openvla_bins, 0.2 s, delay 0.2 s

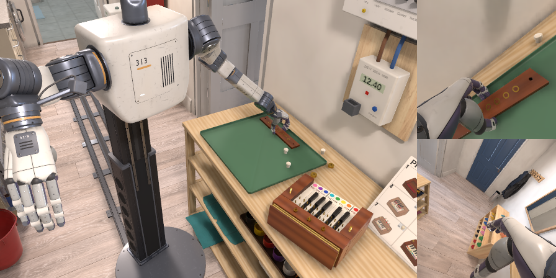R -283 108 639, 0 79 61, 37 57 -73, 96, tips 15 -12 123, 21 106 124, 4 106 125, -13 107 122, -28 104 102. L 357 -45 1749, 1 78 62, -89 29 -35, 47, tips 15 -14 124, 23 -76 125, 6 -76 125, -10 -40 66, -22 -39 59. Base. Camera 1056, 0 -79 -61

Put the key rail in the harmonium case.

128 128 128 128 128 128 255 128 128 128 128 128 128 128 128 128 128 128 128 128 128 128 128 126 126 128 128 128 76 129 122 127 127 132 128 128 131 128 128 128 127 128 128 127 128 128 128
